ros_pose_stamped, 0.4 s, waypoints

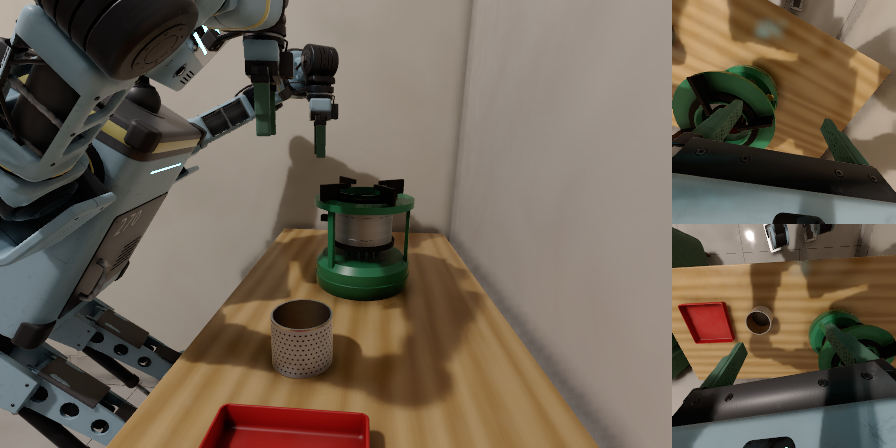R 401 -159 360, 0 0 -100, 0 100 0, 110. L 504 139 305, 0 0 -100, 0 100 0, 110. Base. Camera 454 -773 361, 10 96 -26, 100 -10 1
right_pose: {position: {x: 0.4015, y: -0.1585, z: 0.3596}, orientation: {x: 0.000, y: 1.000, z: 0.000, w: 0.000}}
right_gripper: {position: 0.1100}
left_pose: {position: {x: 0.5040, y: 0.1389, z: 0.3048}, orientation: {x: 0.000, y: 1.000, z: -0.001, w: 0.000}}
left_gripper: {position: 0.1100}
base: {forward: 0.0000, left: 0.0000, turn_left: 0.000}

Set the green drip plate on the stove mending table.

right_pose: {position: {x: 0.4019, y: -0.1585, z: 0.3593}, orientation: {x: 0.000, y: 1.000, z: 0.000, w: 0.000}}
left_pose: {position: {x: 0.5044, y: 0.1389, z: 0.3046}, orientation: {x: 0.000, y: 1.000, z: 0.000, w: 0.000}}
base: {forward: 0.0014, left: -0.0550, turn_left: 0.111}
